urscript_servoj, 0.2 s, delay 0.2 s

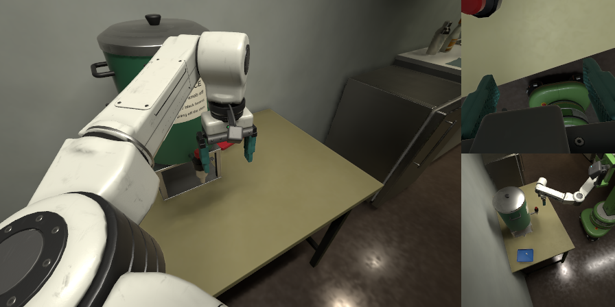R joints -47 85 78 81 -83 -100 -33, 867 47 279, 0 0 -100, 0 -100 0, 94. Torso joints 455. Base. Head -20 40. Camera 522 166 606, 72 -26 -64, -34 -94 0
servoj([-0.8220, 1.4754, 1.3695, 1.4138, -1.4441, -1.7533, -0.5694])
rq_move(0)
set_torso([0.455])
set_base([0.000, 0.000, 0.0000])
set_head([-0.3498, 0.6997])

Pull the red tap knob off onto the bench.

set_base([0.024, -0.058, 0.0733])
